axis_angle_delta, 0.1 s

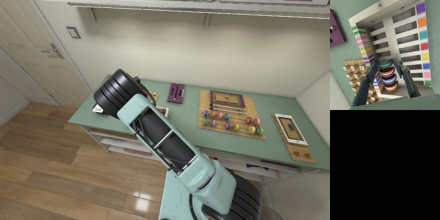R 502 391 865, 31 1 -95, -95 -1 -31, 57. Base. Camera -6 151 1563, 62 13 -78, 20 -98 0

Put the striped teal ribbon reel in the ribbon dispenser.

position: 0.0 -0.1 3.1; rotation: 0.72 -0.63 0.29 0.1; gripper: 6.6
base: 0.0 0.0 0.0
